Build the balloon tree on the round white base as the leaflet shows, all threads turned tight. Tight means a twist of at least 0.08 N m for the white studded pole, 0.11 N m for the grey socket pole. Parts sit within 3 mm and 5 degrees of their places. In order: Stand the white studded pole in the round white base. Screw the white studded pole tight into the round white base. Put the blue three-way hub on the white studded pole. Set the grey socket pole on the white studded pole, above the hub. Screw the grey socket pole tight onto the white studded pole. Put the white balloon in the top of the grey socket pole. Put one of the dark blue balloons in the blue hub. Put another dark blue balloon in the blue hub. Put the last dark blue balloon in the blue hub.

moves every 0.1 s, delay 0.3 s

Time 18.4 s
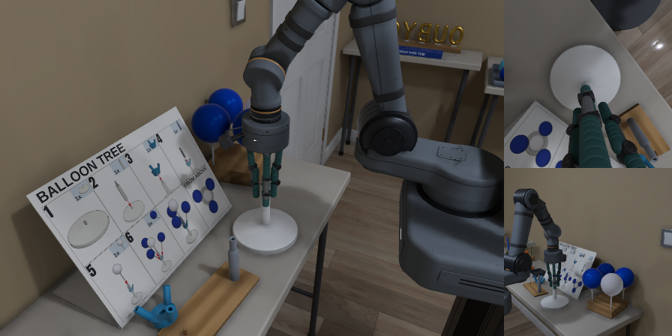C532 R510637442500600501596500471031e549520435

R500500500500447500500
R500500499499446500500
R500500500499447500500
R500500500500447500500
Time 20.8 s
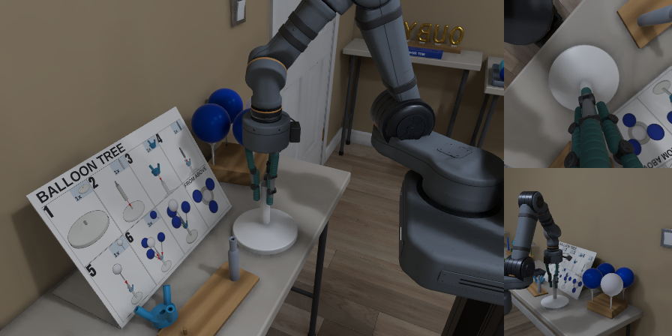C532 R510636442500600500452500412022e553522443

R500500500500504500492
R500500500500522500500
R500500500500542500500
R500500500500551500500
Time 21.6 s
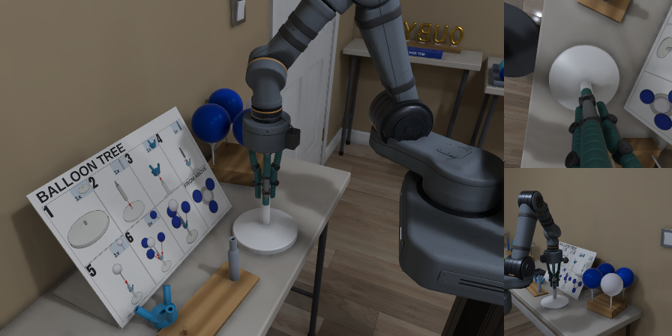C532 R510637442500600501406500466021e552522442

R499500500500553500500e500500501
R499500500500553500500
R500500500500552500500
R499500500500552500500
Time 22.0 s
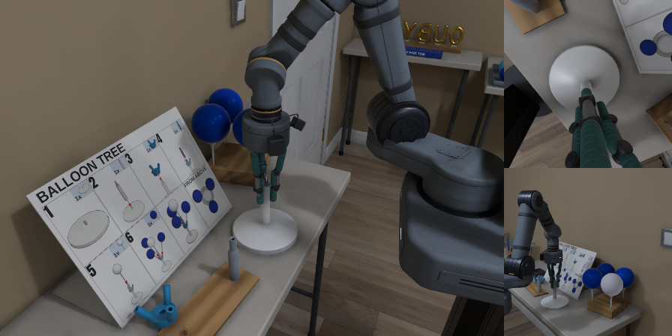C532 R510637442500600500410500543021e552522442

R499500500500553500500
R499500500500553501500
R499500500500553501500
R499500500500552500500
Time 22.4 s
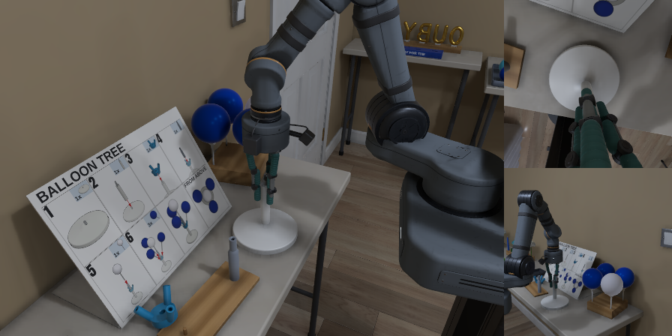C532 R510637442501600500466500594021e551521441

R499500500500552500500
R499500500500552500500
R499500500500553500500
R499500500500553500500
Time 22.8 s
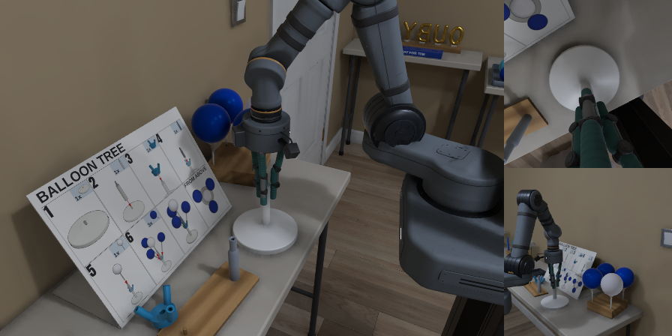C532 R510637442500600500543500590021e550520439

R499500500500552500500
R499500500501552500500
R499500500501553500500
R499501500500553500500
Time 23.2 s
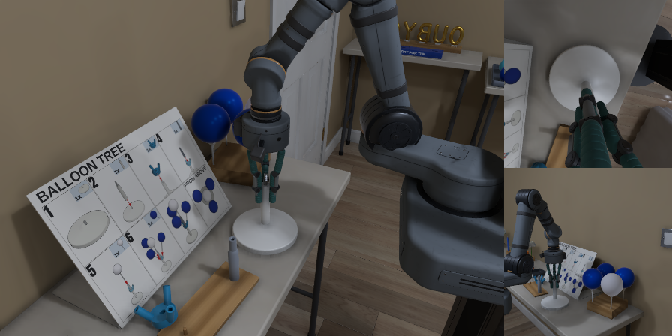C532 R510637442500600500594500533021e550520437

R499501500500552500500
R499501500501553500500
R499501500501552500500
R499501500500552500500e499500496
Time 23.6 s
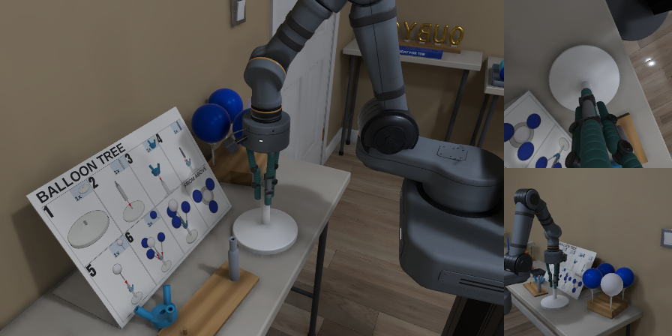C532 R510637442500600500589500455021e549519435

R499501500500552500500
R499501501500553500500
R499501500500549500500
R499501500500530500500
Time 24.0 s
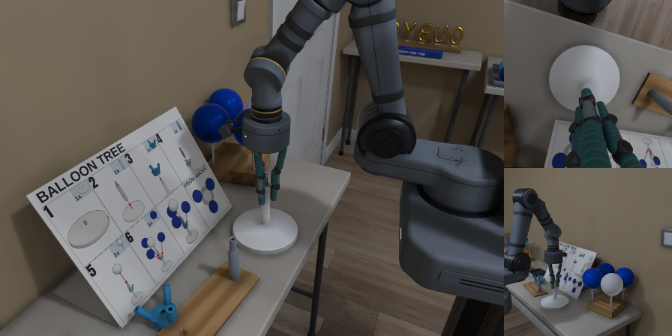C532 R510637442500600500532500405021e548519432

R499500500500511500500
hold
hold
R499500501500499500510
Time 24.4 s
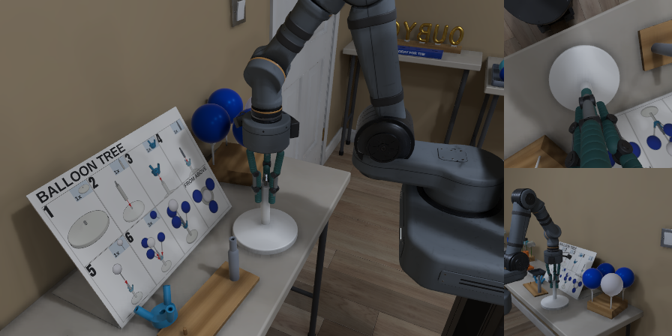C532 R510637442500600500485500401021e548519430

hold
hold
hold
R501501499500497500500
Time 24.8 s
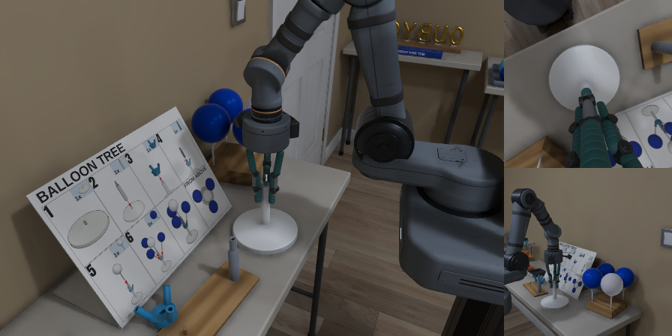C532 R510637442500600500485500401027e547519430

R500501499500478500500
R500500500500458500500
R500500501500449500500
R500500500500448500500
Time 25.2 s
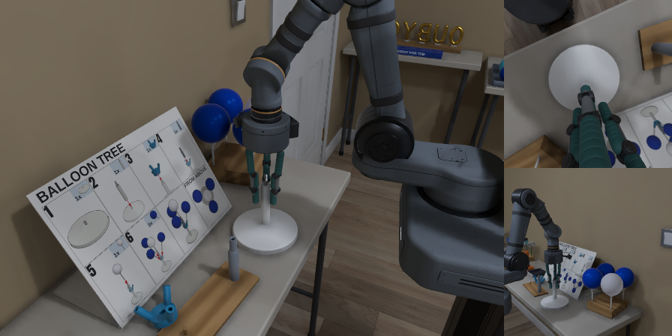C532 R510637442500600500498500400031e547519430

R500500499500447500500
R501500499500447500500
R501500500500448500500
R500500501499448500500e503501511
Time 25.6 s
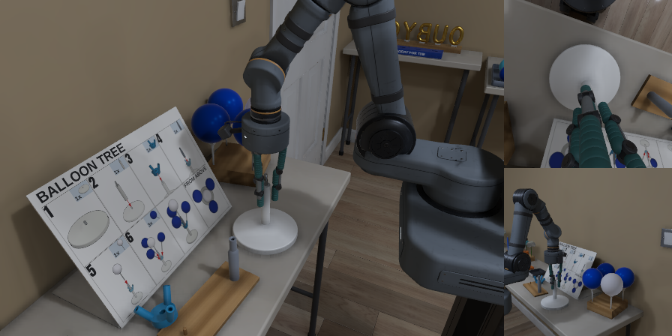C532 R510637442500600501569500428031e548519433

R500500500499448500500
R500500500500448500500
R500500500500447500500
R500500499500448500500
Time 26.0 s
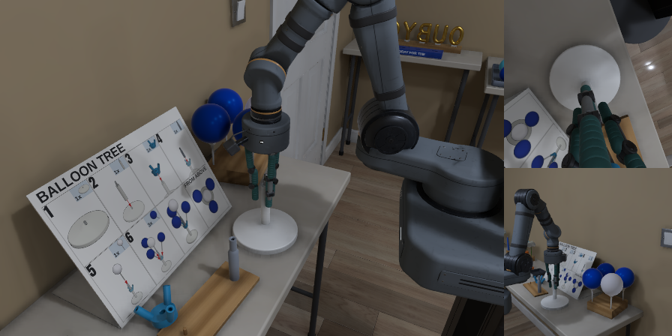C532 R510637442500600500600500498031e549520436

R500500500499447500500
R500500500499448500500
R500500500500447500500
R500500500500447500500
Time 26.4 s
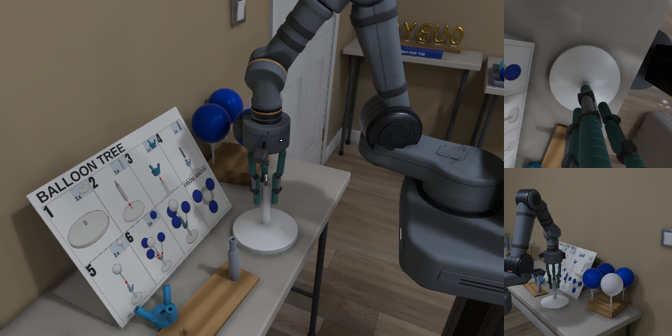C532 R510637442500600500572500570031e550520438

R500500500500447500500
R500500500500448500500
R500500500500448500500
R500500500500448500500
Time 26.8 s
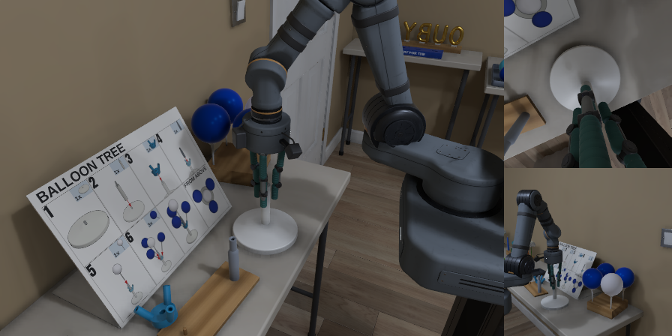C532 R510637442500600500500500600031e551521440

R500500500500447500500
R500500500500447499500
R500500500500448499500
R500500500500447500500
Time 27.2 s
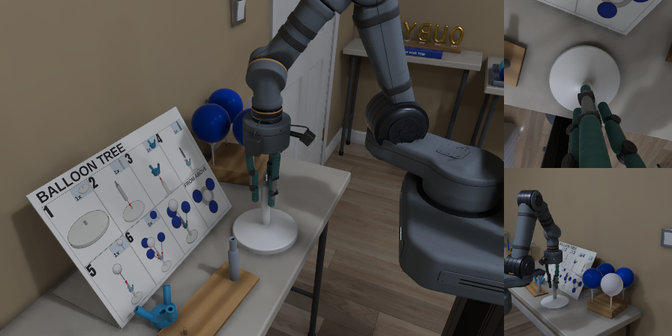C532 R510637442500600500429500571031e552521441

R500500500500447500500
R500500500500447500500
R500500500500448500500
R500500500500448500500
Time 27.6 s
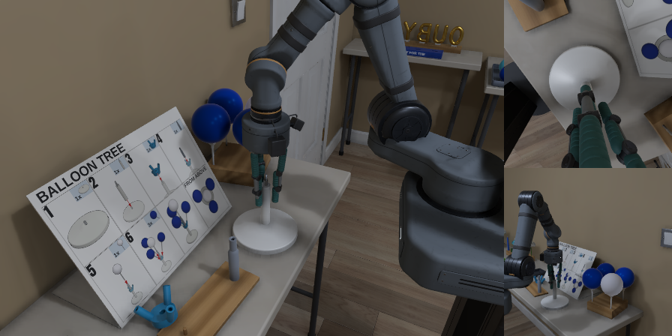C532 R510637442500600500400500499031e552522442

R500500501500447500500
R500500500500451500483
R500500500500470500500
R500500500500489500500
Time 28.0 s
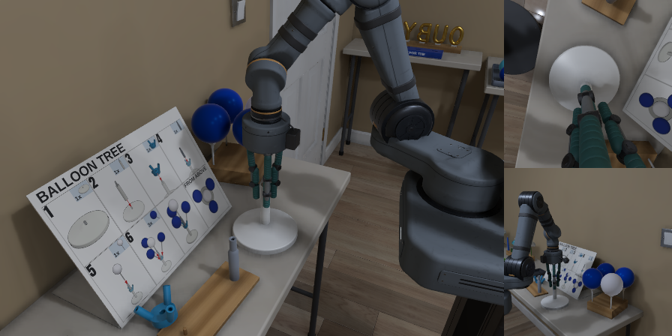C532 R510637442500600500430500428031e552522443

hold
hold
hold
R500500500500504500492
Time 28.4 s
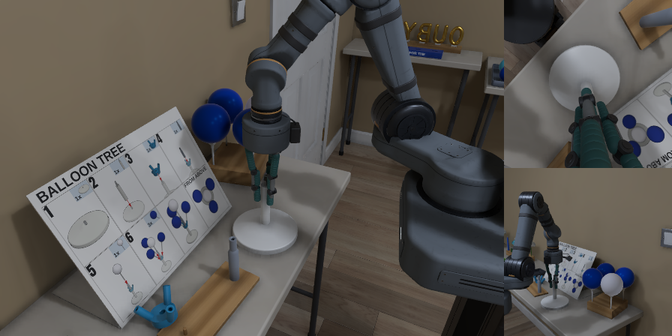C532 R510637442500600500453500412021e552523443

R500500500500522500500
R500500500500542500500
R500500500500551500500
R500500500500552500500
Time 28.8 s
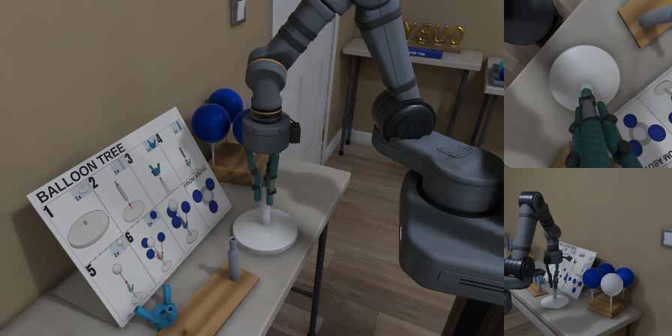C532 R510637442500600500441500419021e552523443

R500500500500552500500
R500500500500552500500
R500500500500553500500
R500500500500552500500
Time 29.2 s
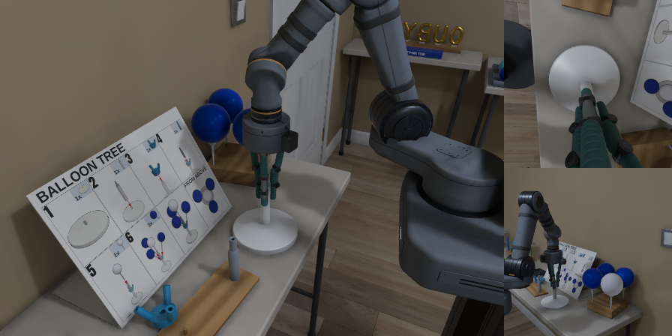C532 R510637442500600500401500484021e552522442

R500500499500553500500
R500500500500553500500e500500501
R499500500500553500500
R500500500500552501500
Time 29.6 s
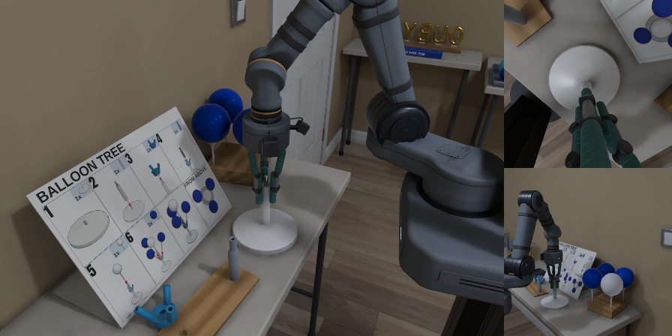C532 R510637442500600500419500559021e551521441

R499500499500552500500
R499500500500552500500
R499500500500553501500
R499500500500553501500
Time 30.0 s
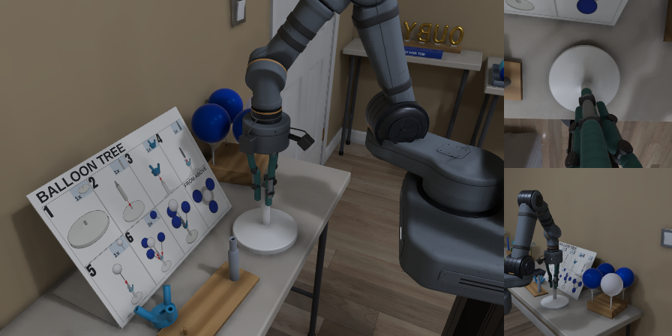C532 R510637442500600500484500599021e551521441

R499500500500552500500
R499500500500552500500
R499500500500553500500
R499500500500552500500
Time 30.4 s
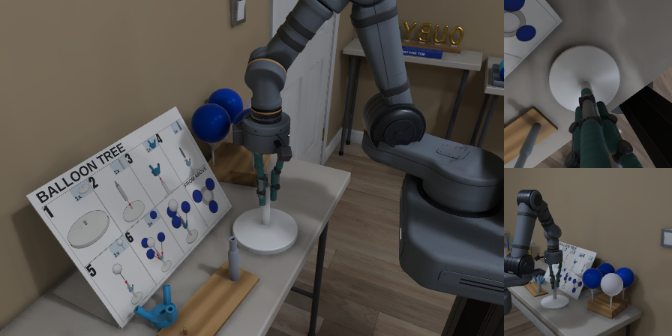C532 R510637442500600500559500581021e550521439

R499500500500552500500
R499500500500552500500
R499500500500552500500
R499500500501552500500
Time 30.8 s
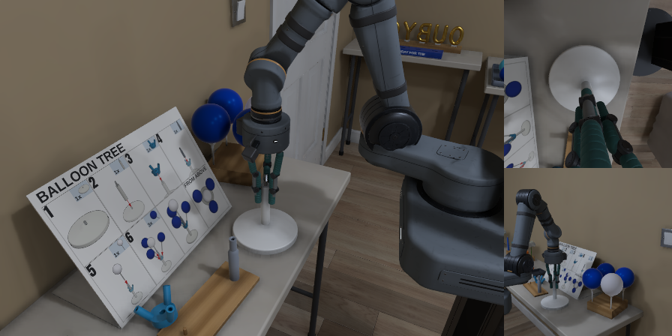C532 R510637442500600500599500514021e549520437

R499500500501552500500
R499500500500553500500
R499500500500552500500
R499500500500552500500e499500496
